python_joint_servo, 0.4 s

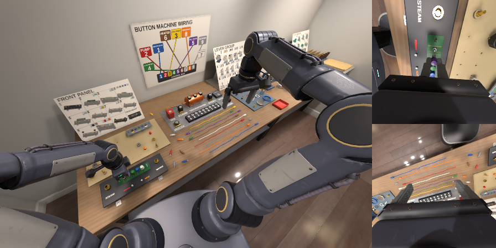R joints 25 2 19 82 -21 94 -8, 380 -367 355, 0 0 -100, 0 100 0, 110. L joints 1 21 8 127 -36 41 -39, 346 188 83, 0 0 -100, 97 24 0, 15. Torso joints 493. Base. Camera 46 -25 704, 62 -20 -75, -31 -95 0
right.servo_j([0.438, 0.036, 0.326, 1.430, -0.359, 1.634, -0.143])
right.gripper.move(0.110)
left.servo_j([0.010, 0.359, 0.146, 2.218, -0.632, 0.716, -0.688])
left.gripper.move(0.015)
torso.move(0.493)
base.move(0.000, 0.000, 0.000)

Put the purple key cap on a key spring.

left.servo_j([0.008, 0.391, 0.128, 2.227, -0.664, 0.677, -0.664])
left.gripper.move(0.000)
